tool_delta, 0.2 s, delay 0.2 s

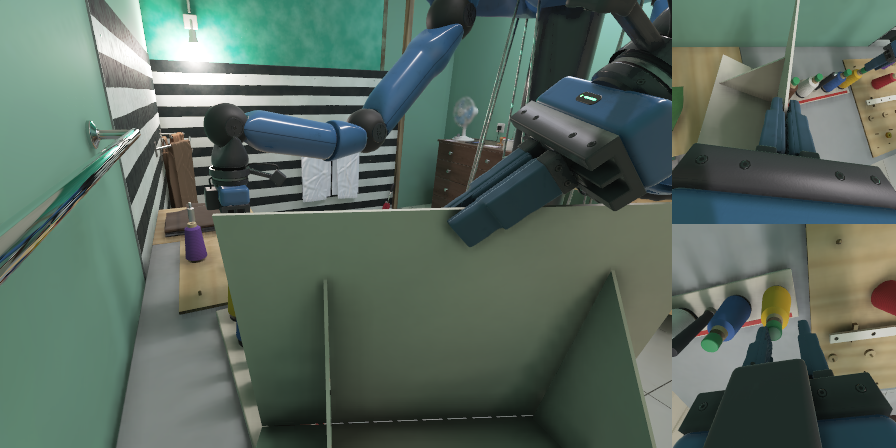R -194 274 603, -3 100 -1, -42 -1 91, 33. L 105 90 251, -72 69 11, -3 -18 98, 7. Base. Camera 443, 1 36 93, 100 -2 0

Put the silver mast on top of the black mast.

R507589472500514500500 L501501499500500500493 B500500500
